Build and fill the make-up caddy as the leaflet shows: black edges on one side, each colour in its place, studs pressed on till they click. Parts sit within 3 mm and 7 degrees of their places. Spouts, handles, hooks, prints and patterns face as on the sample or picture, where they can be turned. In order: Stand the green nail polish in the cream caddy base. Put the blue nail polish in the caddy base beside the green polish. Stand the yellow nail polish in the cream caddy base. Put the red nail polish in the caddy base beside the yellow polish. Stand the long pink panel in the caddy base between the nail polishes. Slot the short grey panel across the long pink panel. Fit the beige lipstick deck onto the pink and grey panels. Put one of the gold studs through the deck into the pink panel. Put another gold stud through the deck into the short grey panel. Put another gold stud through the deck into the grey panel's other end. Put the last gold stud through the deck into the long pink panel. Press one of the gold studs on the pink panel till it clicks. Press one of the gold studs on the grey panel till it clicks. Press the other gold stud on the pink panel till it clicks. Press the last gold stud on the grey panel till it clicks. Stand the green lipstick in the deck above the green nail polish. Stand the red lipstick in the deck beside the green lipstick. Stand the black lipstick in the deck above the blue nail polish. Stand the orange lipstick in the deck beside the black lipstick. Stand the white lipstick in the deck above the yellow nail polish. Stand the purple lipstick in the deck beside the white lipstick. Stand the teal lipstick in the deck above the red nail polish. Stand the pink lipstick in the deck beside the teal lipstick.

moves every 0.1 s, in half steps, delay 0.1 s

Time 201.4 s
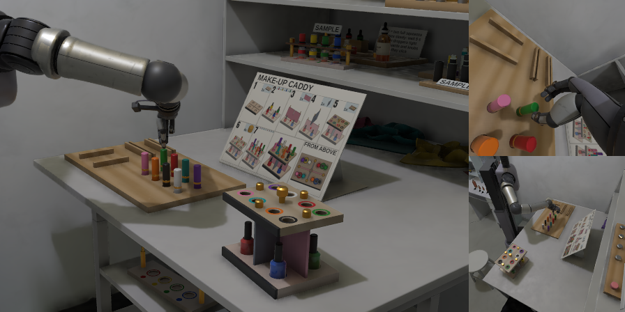C517 R451618658500600500488500599032t512517605i520561605m505562605r491533556e460557563

R498500498
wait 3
R498512500
R498526500t500501500i500499500
R498536500t500506499i500497499m500497499r500500499
R498536500t500503500i500496500m500497500r500501500
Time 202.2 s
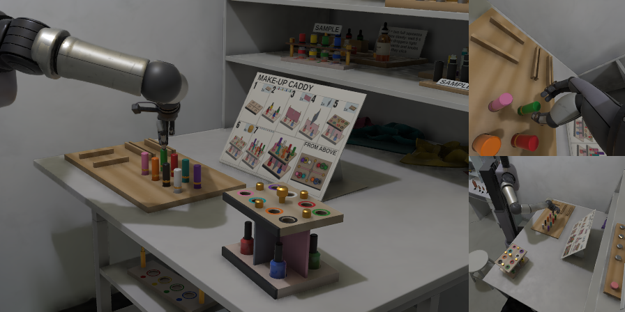C517 R451620658500600500488500599031t512517605i520561605m505562605r491533556e460558564

R498526500t500505500i500495500m500495500
R498516500
Rt500504500i500495500m500495500
Rt500504500i500495500m500495500r500499500
Rt500504500i500495500m500495500
